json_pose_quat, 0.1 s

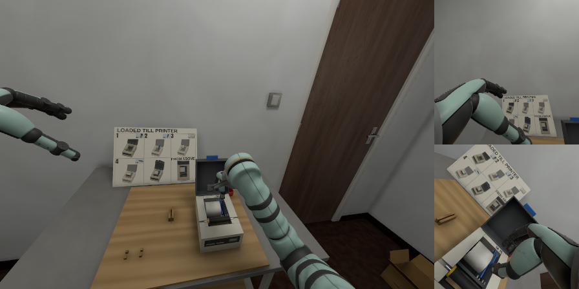R 512 -331 982, 8 -2 -100, 93 -35 9, 35, tips 13 16 105, 18 63 106, 3 63 105. L 476 8 1266, 37 -70 -61, -91 -13 -40, 81, tips 13 10 103, 18 -89 104, 3 -89 105. Base. Camera 163 -52 1368, 74 -53 -41, -54 -84 9
{"right": {"position": [0.512, -0.331, 0.982], "rotation": [0.033, 0.820, 0.570, 0.029], "gripper": 0.035, "thumb": [0.013, 0.016, 0.105], "index": [0.018, 0.063, 0.106], "middle": [0.003, 0.063, 0.105]}, "left": {"position": [0.476, 0.008, 1.266], "rotation": [0.121, 0.620, -0.649, 0.423], "gripper": 0.081, "thumb": [0.013, 0.010, 0.103], "index": [0.018, -0.089, 0.104], "middle": [0.003, -0.089, 0.105]}, "base": [0.000, 0.000, 0.000]}

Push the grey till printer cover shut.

{"right": {"position": [0.542, -0.344, 1.030], "rotation": [0.069, 0.820, 0.566, 0.054], "gripper": 0.063, "thumb": [0.013, 0.001, 0.105], "index": [0.018, 0.078, 0.106], "middle": [0.003, 0.078, 0.105]}}
